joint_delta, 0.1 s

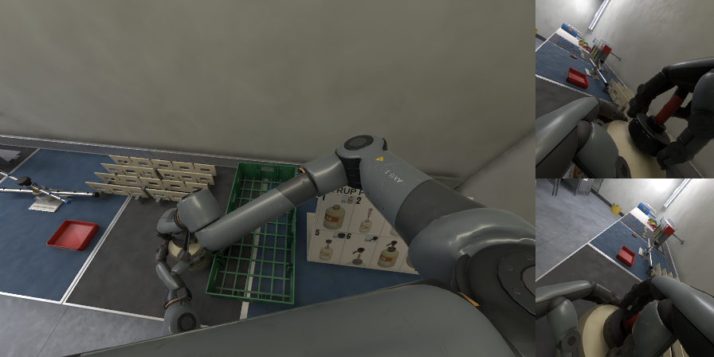R joints 67 23 -94 110 31 -49 54, 374 196 999, 1 1 -100, 41 91 1, 57, tips 16 9 124, 27 83 125, 6 82 125, -14 42 57. L joints -45 21 -22 106 -116 -34 -149, 369 204 952, 88 -38 -28, -41 -91 -3, 96, tips 18 20 118, 28 -99 125, 6 -104 125, -17 -101 122. Torso joints 814. Base. Head -10 53. Camera 123 -14 1561, 59 -11 -80, -17 -98 0

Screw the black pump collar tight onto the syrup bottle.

R602515452478693669271499t500500500i500500500m500500500r500498506 L501501500498499498503494t497492502i501508502m500511501r499504501 T501 E501500
